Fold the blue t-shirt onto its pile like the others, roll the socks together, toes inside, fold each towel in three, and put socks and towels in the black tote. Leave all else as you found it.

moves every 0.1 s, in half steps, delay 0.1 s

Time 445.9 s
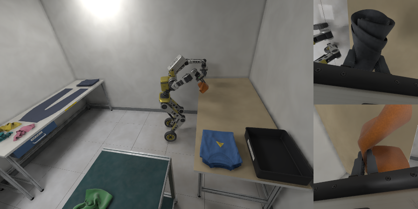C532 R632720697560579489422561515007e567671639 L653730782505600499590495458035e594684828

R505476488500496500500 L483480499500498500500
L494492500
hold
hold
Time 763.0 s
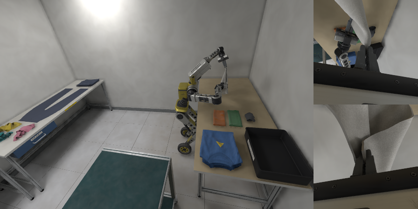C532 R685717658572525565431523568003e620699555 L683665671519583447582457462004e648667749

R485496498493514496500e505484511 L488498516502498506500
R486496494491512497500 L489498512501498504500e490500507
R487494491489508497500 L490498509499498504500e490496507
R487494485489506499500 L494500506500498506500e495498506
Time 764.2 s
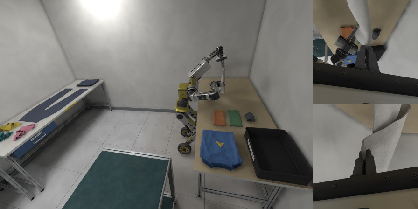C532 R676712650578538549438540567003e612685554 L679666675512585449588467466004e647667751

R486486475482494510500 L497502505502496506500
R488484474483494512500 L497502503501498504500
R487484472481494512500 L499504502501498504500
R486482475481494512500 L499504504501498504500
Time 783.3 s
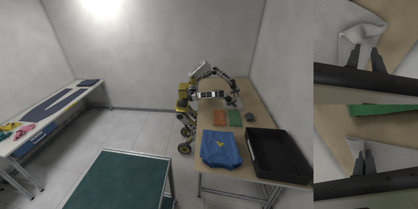C532 R705772616564576493426564521003e631694571 L723763652534592481589462475026e671693723

L496478495499502511500
L495480491497502511500
L495490485495502512500
L495500476493504511500
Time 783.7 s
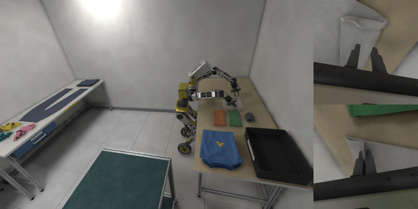C532 R705772616564576493426564521003e631694571 L722759651527594480591469474026e672693722

L496506472493504511500
L498506473493502512500
L500512481495502510500
L501518489498500507500
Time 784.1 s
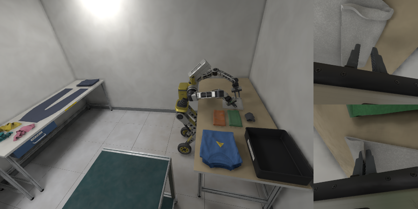C532 R705772616564576493426564521003e631694571 L721759645518595475593476473026e673696719

L503520495502500506500
L503520495504500505500
L503520495502500506500
L501520496502500506500
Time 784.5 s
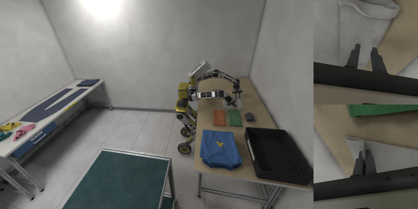C532 R705772616564576493426564521003e631694571 L722763643513596475594480473026e673699715

L501512498
hold
hold
L502508508509498501516
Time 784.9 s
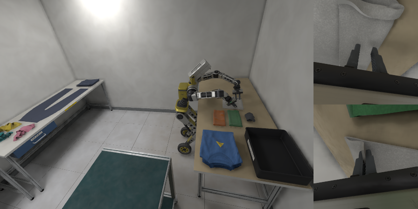C532 R705772616564576493426564521003e631694571 L722766643510596476595483473026e674701713

L505516515516498504500
L506522519520498504500
L506520521520498502500
L506514519517498501500
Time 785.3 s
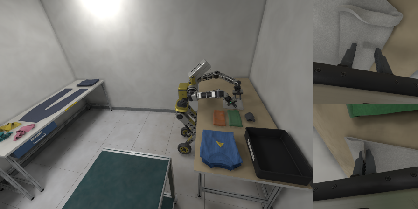C532 R705772616564576493426564521003e631694571 L723769645509599485595488473042e674702709

L506510519513498500500
L506508519513498500500
L506506519513498500500
L505506517511500501500
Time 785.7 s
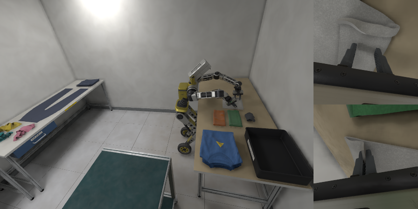C532 R705772616564576493426564521003e631694571 L724771650508600496596491473042e673703706

L506508519510500499500
L504506520508500500500
L505502522
L507500523502500499500
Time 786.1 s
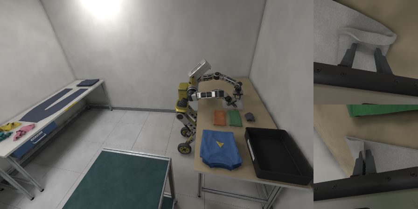C532 R705772616564576493426564521003e631694571 L725773654508600503596493472042e673704704

L507502523
L506502521502500499500
L507500523504498499500
L505500524
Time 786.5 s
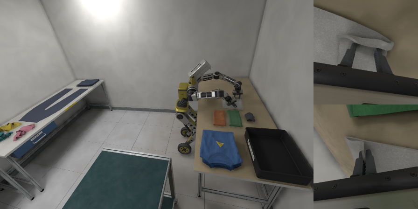C532 R705772616564576493426564521003e631694571 L726773658508600505596493472042e674703707

L505500522502500499500
L506500521498500501500
L506500521496500501500
L505500522494500502500
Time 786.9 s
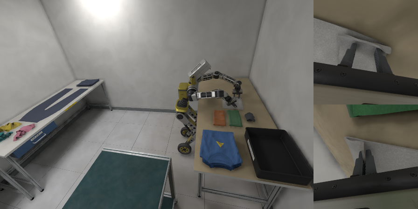C532 R705772616564576493426564521003e631694571 L728773663508599506596493473042e674703711

L505500522494502502500
L505500522494502502500
L505500522494500502500
L505500522494500502500
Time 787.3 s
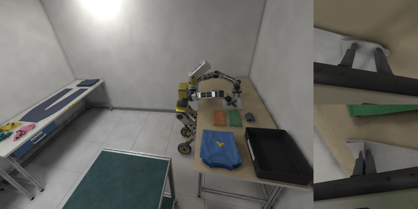C532 R705772616564576493426564521003e631694571 L729773668507600501596493472042e674703716

L505498522496500501500
L502490520496500499500
L498480520493500498500
L496474520491500499500
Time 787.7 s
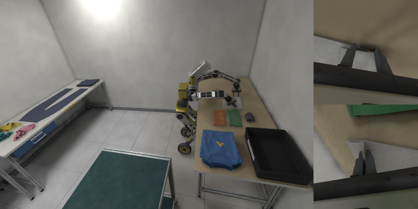C532 R705772616564576493426564521003e631694571 L729772672507600498596493472042e674703722

L496474520494500500500
L497476518494500500500
L496478516494500500500
L497486511
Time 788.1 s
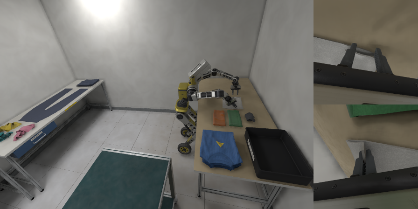C532 R705772616564576493426564521003e631694571 L728767677508599492596490473042e672700730

L499494504
L500500500
hold
R500500500500500500528 L498500501500500500489
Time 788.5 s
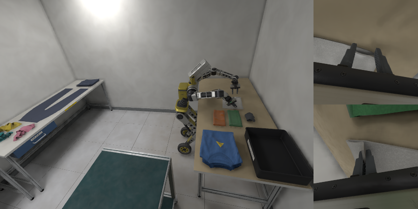C532 R705772616564576493426564521003e631694571 L728765678508599491596490473042e672699732

R500498500
R498494501 L496498499
R498490501 L492496500
R496490501 L490496501
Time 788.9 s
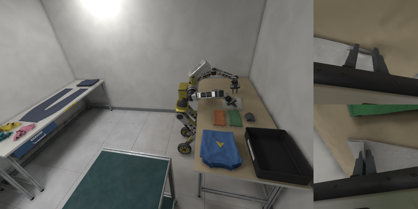C532 R705772616564576493426564521003e631693571 L728765678508599490596490473031e672699732

R489488504501500504500 L485496500502502501500
R479484506503500510500e492476502 L479496500e495484504
R477480507504500511500 L475496499502502501500e495484506
R475480508504500511500 L473496500504500501500
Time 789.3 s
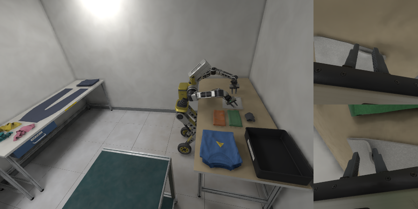C532 R703769616562578493424562521031e630690571 L724764678507599492596491472031e671697734

R475482508504500513500 L475496499505500503500
R475484508502502514500 L473496500503502503500
R471488509503504518500 L468500499503502503500
R464494513503506524500 L462502499503502503500
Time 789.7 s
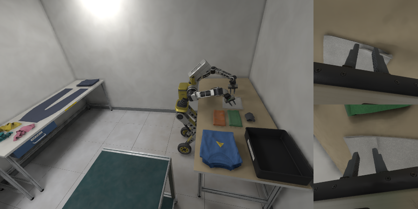C532 R697765618554584495419554523031e628686570 L718763678506600494595493471031e670694735

R460496512504506528500 L458502500503504503500
R460494514505506530500 L458504500
R460494512505506530500 L458504500502502501500
R460498514504506528500 L460504500503504503500
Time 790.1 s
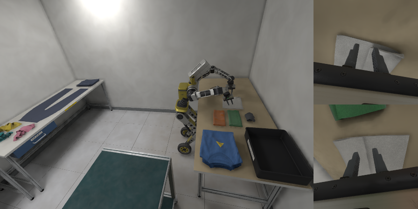C532 R689764620537593496411536528031e627685571 L710764678504600496595495469031e668693738

R466506512503504522500 L465508500
R474514510501502518500 L471512502501502504500
R478518509503502518500 L474512504503502503500
R477518507503502518500 L475514501
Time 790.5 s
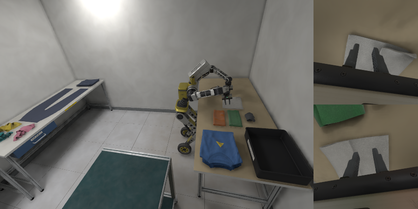C532 R682765623520598497407520532031e629686572 L702765678502600498594497467031e667692740

R477516507503502516500 L475514501501502502500
R478518509503502516500 L473514502501504502500
R478518509503502516500 L473514502502504501500
R479516506502502514500 L477512501502502501500
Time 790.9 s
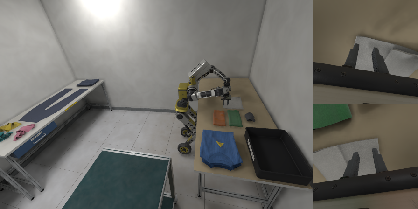C532 R677768625507600499406507533031e630689572 L697768678501600499594499465031e667693742

R487510504501500510500 L485508500
L494504502501500502500
hold
hold
